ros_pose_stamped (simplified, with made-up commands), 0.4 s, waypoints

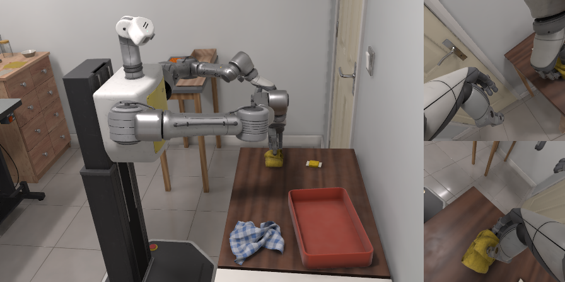R 523 203 815, 5 -47 -88, -9 88 -47, 24, tips 16 32 134, 25 73 135, 6 72 135, -11 68 131. L 485 422 922, 0 0 -100, -100 0 0, 51, tips 13 -17 134, 25 -84 135, 7 -85 135, -11 -85 131. Base. Camera 553 -1283 1681, -17 86 -47, 99 15 -8
right_pose: {position: {x: 0.5234, y: 0.2034, z: 0.8149}, orientation: {x: -0.052, y: 0.969, z: -0.241, w: 0.012}}
right_gripper: {position: 0.0238}
right_thumb: {thumb_x: 0.0156, thumb_y: 0.0325, thumb_z: 0.1339}
right_index: {index_x: 0.0246, index_y: 0.0732, index_z: 0.1348}
right_middle: {middle_x: 0.0062, middle_y: 0.0719, middle_z: 0.1355}
right_ring: {ring_x: -0.0112, ring_y: 0.0678, ring_z: 0.1313}
left_pose: {position: {x: 0.4854, y: 0.4216, z: 0.9224}, orientation: {x: -0.706, y: 0.708, z: 0.000, w: 0.002}}
left_gripper: {position: 0.0514}
left_thumb: {thumb_x: 0.0131, thumb_y: -0.0171, thumb_z: 0.1341}
left_index: {index_x: 0.0252, index_y: -0.0844, index_z: 0.1352}
left_middle: {middle_x: 0.0067, middle_y: -0.0849, middle_z: 0.1350}
left_ring: {ring_x: -0.0112, ring_y: -0.0850, ring_z: 0.1314}
base: {forward: 0.0000, left: 0.0000, turn_left: 0.000}

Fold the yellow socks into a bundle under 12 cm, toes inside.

right_pose: {position: {x: 0.5237, y: 0.2000, z: 0.8621}, orientation: {x: -0.033, y: 0.975, z: -0.221, w: 0.010}}
right_gripper: {position: 0.0495}
right_thumb: {thumb_x: 0.0134, thumb_y: 0.0183, thumb_z: 0.1340}
right_index: {index_x: 0.0246, index_y: 0.0830, index_z: 0.1353}
right_middle: {middle_x: 0.0062, middle_y: 0.0828, middle_z: 0.1355}
right_ring: {ring_x: -0.0112, ring_y: 0.0833, ring_z: 0.1314}
left_pose: {position: {x: 0.4853, y: 0.4216, z: 0.9223}, orientation: {x: -0.706, y: 0.708, z: 0.000, w: 0.002}}
left_gripper: {position: 0.0515}
left_thumb: {thumb_x: 0.0133, thumb_y: -0.0168, thumb_z: 0.1341}
left_index: {index_x: 0.0251, index_y: -0.0845, index_z: 0.1352}
left_middle: {middle_x: 0.0067, middle_y: -0.0849, middle_z: 0.1349}
left_ring: {ring_x: -0.0112, ring_y: -0.0851, ring_z: 0.1315}
base: {forward: 0.0001, left: 0.0001, turn_left: 0.000}
